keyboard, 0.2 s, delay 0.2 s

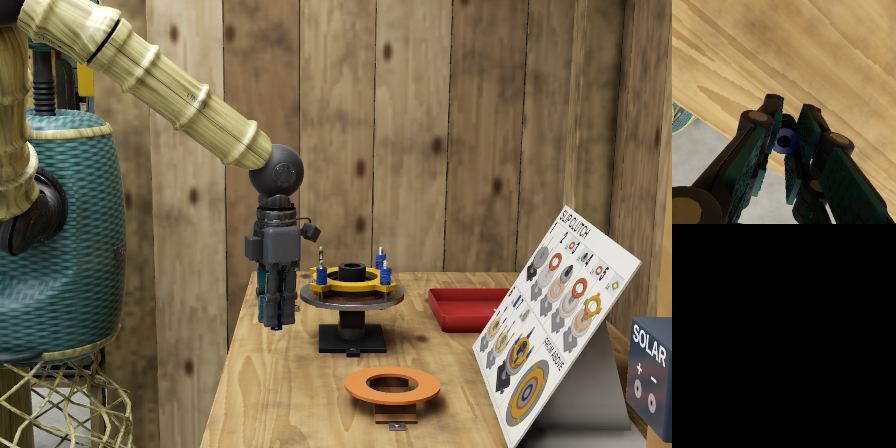R -93 409 1355, 0 100 0, 41 1 -91, 14. Base. Camera 512, 0 19 98, 100 -1 0

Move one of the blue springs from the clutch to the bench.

> a1 f23 s2 x14
